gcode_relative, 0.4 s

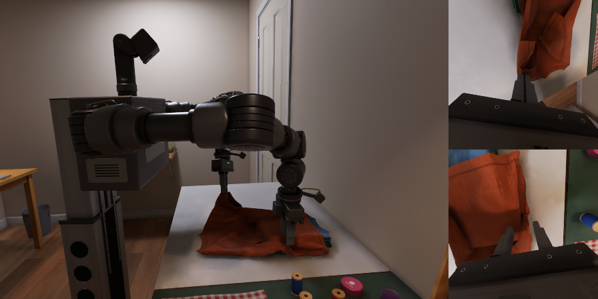R 564 -149 70, -1 10 -99, 14 -99 -10, 40. L 366 99 129, 4 -34 -94, -41 -86 29, 2. Base. Camera 403 -848 468, -3 98 -18, 100 3 -2

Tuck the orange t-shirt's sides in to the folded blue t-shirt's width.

T1 G91 G1 X1.3 Y1.3 Z21.8 A-0.4 B-0.4 C3.0 S40.2
T2 G91 G1 X0.0 Y0.0 Z0.0 A0.0 B0.0 C0.0 S0.0
